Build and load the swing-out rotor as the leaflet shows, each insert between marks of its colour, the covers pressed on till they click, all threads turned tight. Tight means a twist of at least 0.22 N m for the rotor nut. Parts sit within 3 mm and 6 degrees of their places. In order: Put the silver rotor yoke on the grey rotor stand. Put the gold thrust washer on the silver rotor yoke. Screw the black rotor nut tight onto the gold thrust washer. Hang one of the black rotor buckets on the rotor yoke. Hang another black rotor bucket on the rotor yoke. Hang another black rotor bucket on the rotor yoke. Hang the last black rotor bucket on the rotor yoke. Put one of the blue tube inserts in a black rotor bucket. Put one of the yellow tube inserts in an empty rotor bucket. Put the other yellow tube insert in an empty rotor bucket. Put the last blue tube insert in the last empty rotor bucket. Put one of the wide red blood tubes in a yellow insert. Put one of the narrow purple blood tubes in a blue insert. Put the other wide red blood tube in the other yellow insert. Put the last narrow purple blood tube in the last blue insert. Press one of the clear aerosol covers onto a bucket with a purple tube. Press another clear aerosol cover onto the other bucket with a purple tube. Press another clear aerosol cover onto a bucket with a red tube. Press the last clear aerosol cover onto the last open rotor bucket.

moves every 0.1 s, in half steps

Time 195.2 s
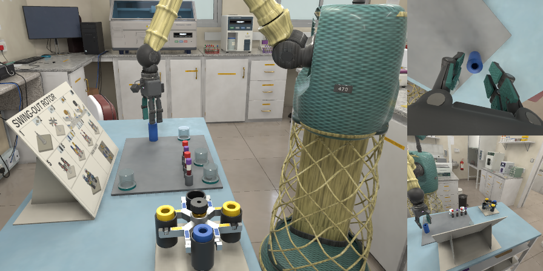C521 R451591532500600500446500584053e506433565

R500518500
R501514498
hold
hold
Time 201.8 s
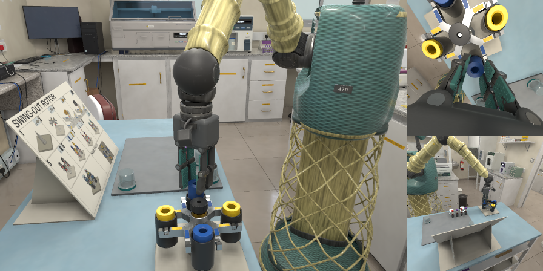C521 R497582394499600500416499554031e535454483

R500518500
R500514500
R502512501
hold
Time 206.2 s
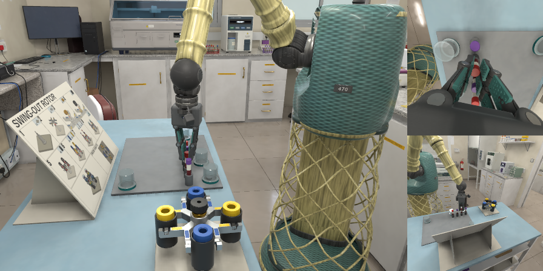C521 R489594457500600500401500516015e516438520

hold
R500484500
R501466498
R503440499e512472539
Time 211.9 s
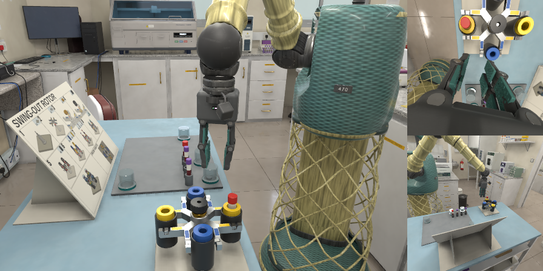C521 R507570402499600499401500516034e535443496

R463500601
R463502601
R463508601e467474567
R463518601
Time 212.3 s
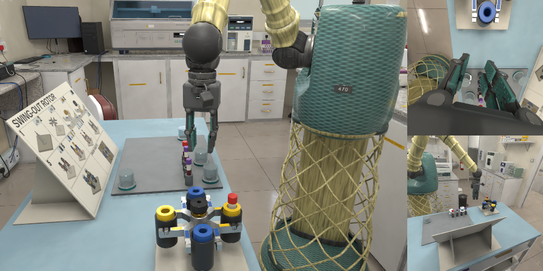C521 R498571424499600499401500516034e528436510

R466530597
R470540588
R475548573
R481550553
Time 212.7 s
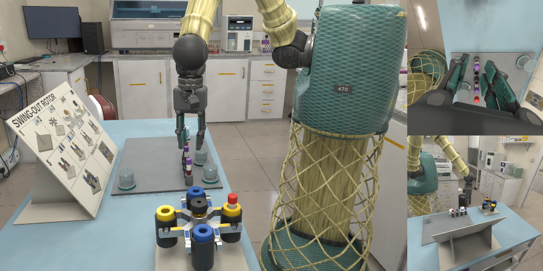C521 R492580443500600499401500516034e522434519

R491544528
R496528509
R499512502
hold
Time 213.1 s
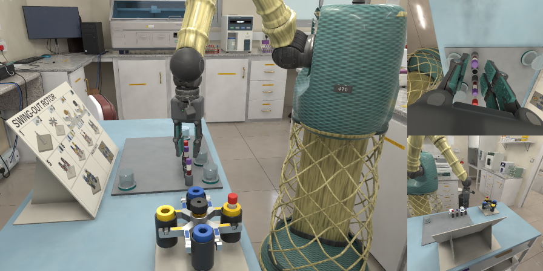C521 R490586446500600500401500516034e519437518

R502498501
hold
R503506499
R503518499
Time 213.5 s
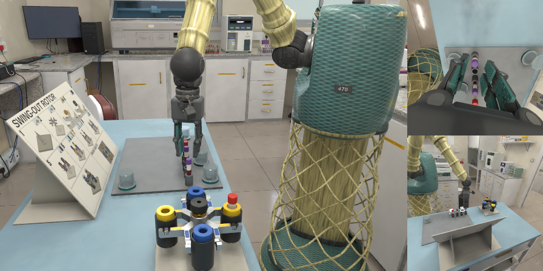C521 R490587447500600500401500516034e520437518

R503526499
R501530498
R501528498
R500522500
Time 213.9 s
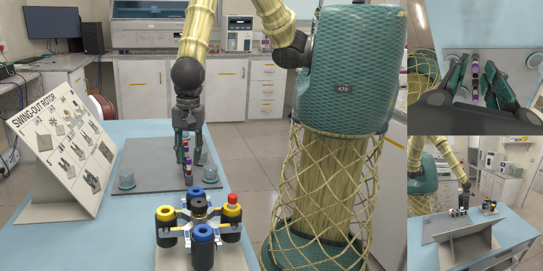C521 R490593446500600500401500516034e518440514

R502512501
hold
hold
R500500500500500500466
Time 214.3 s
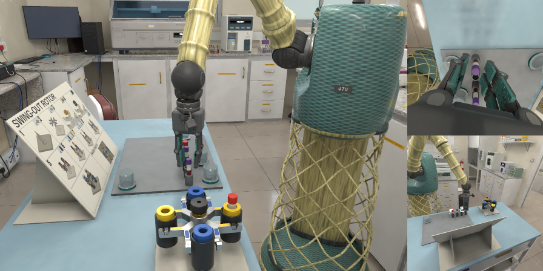C521 R490595446500600500401500516034e518441513

hold
hold
hold
hold
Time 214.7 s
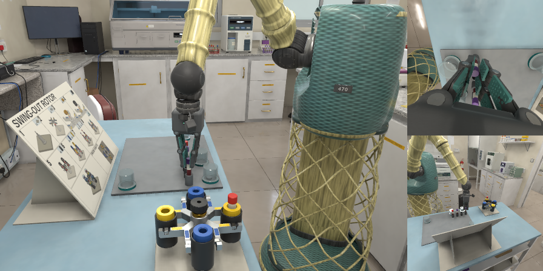C521 R490595446500600500401500516013e518441513

hold
R503482499
R501462498
R501432498
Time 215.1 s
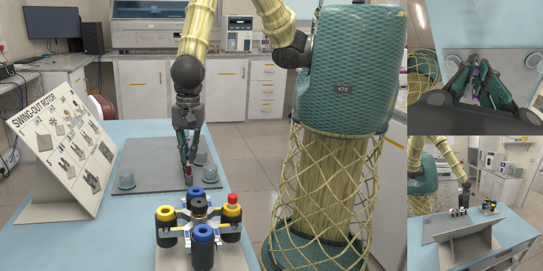C521 R490589446500600500401500516011e519439515

R502412497
R502400482
R505398465
R508408442
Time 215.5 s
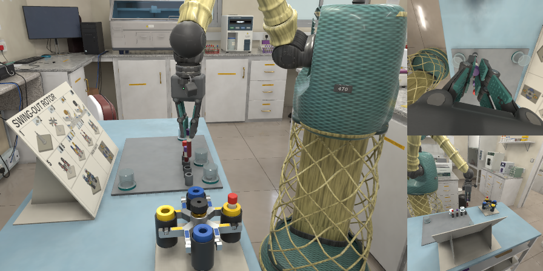C521 R491568441499600500401500516011e524431523

R508422423e518496488
R511444406
R513466395
R513486388
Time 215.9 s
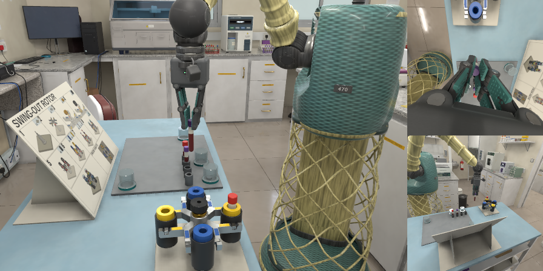C521 R493557421500600501401500516011e528432516

R515498385
R514502386
R512502385
R513502388
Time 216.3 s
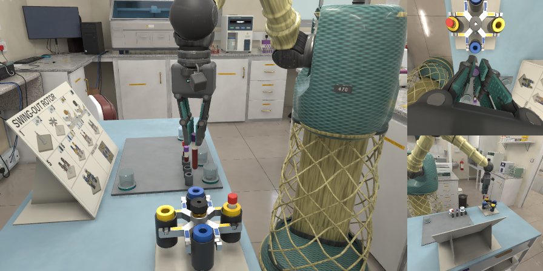C521 R496557397500600501401500516011e531442498

R513502388
R514504386
R513508388
R513518395
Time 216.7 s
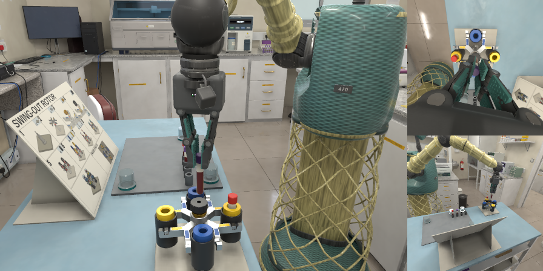C521 R499558372500600501401500516011e535457481

R510528410
R507532440
R504530466
R502516487
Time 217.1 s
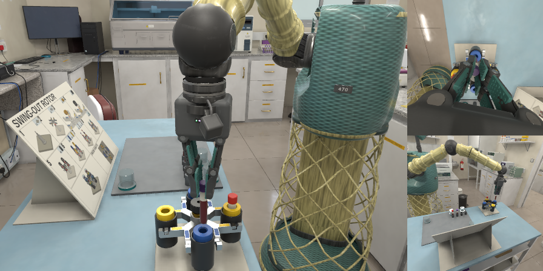C521 R501564361500600501401500516011e537471470

R499506497
hold
hold
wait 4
R501506503
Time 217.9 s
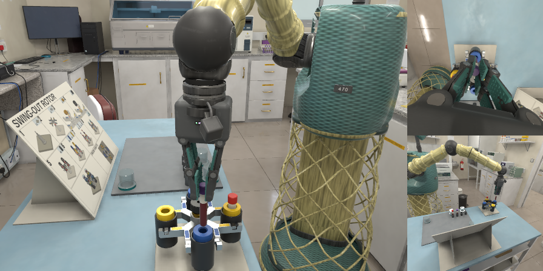C521 R500564361500600500401500516011e537472470

R499514504
R499518504
R501518503
R502520501
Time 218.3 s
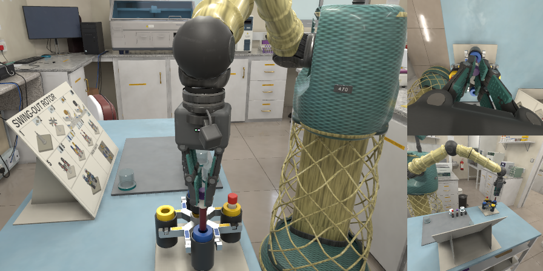C521 R500567361500600500401500516011e536473470

R501522498
R501528498
R500532500
R500532500
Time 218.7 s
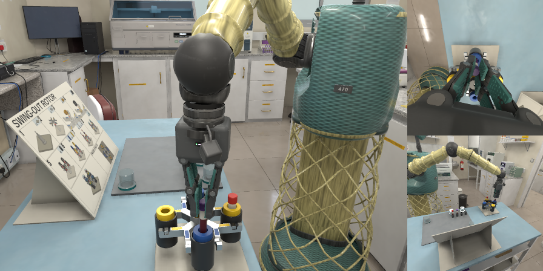C521 R500574361500600500401500516011e536475468

R500530500
R502526501
R502522501
R502518501
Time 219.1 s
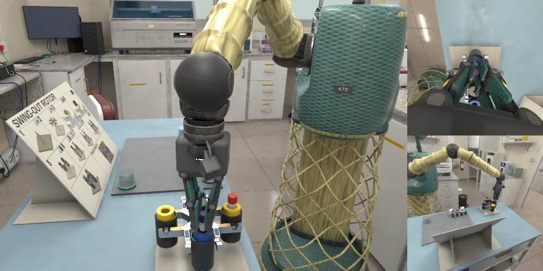C521 R500580361500600500401500516011e535478467

R500514500
R500506500
hold
hold
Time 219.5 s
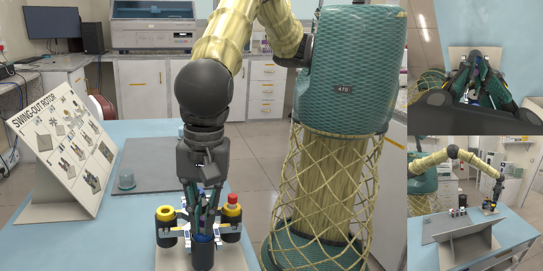C521 R500582361500600500401500516011e535479467

R500500500500500500513
hold
hold
R502498501
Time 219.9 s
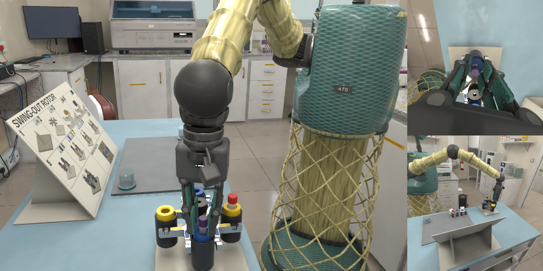C521 R500582361500600500401500516024e535479467

R502490501
R500476500
R499462512
R496450534
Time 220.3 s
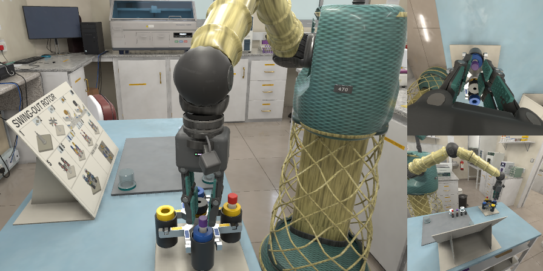C521 R500576363500600500401500516024e535476468

R494454563500500500513e484428552
R490468590
R488486603
R488494608
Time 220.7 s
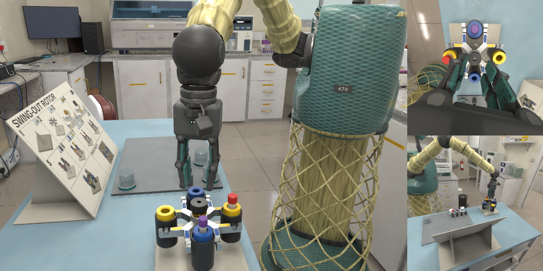C521 R497571382499600499401500516037e532459481

R488498608
R489498609501502498500
R488498608
R488498608
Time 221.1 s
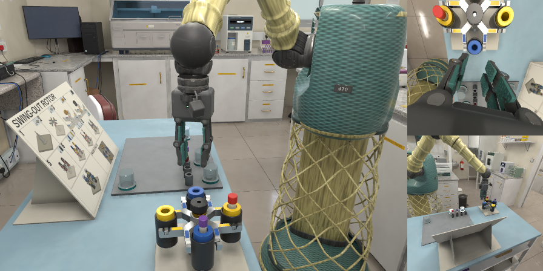C521 R495571405500600499401500517037e528446497

R488498608
R491498607
R488500608
R488500608
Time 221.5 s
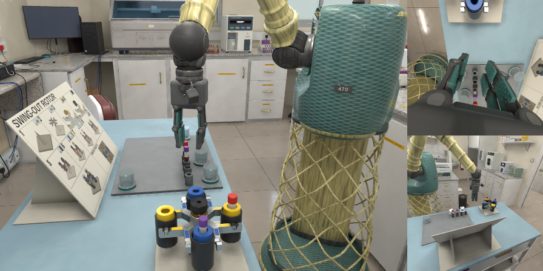C521 R492571429500600499401500517037e526436512

R488502608
R488504608e487472569
R487508605502502501500e489476567
R487514605
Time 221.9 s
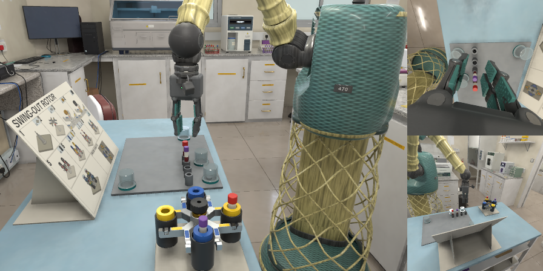C521 R489572452500600499402500518037e523430527

R488522603
R489526601
R489534594
R490544583
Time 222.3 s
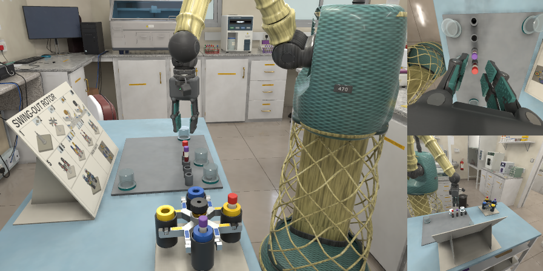C521 R487578470500600499402500518037e520427539

R493546560
R496540534
R500526514
hold
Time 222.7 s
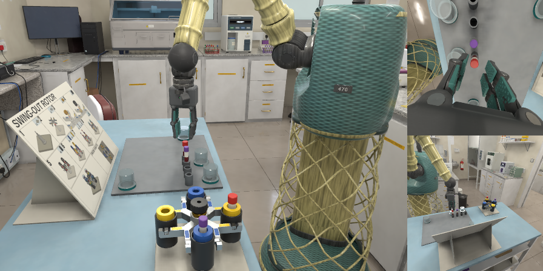C521 R485586479500600499402500518037e517429539

hold
hold
hold
hold
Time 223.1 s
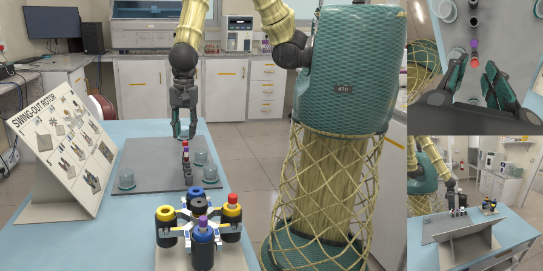C521 R485586479500600500402500518037e517429539

R501500498
hold
hold
R501500498
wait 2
R503512499
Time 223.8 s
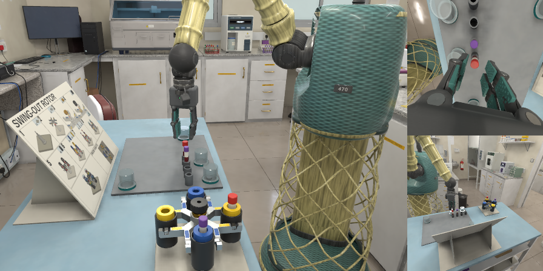C521 R485587479500600500402500518037e517429539

R503524499
R501530498
R501530498
R502524501
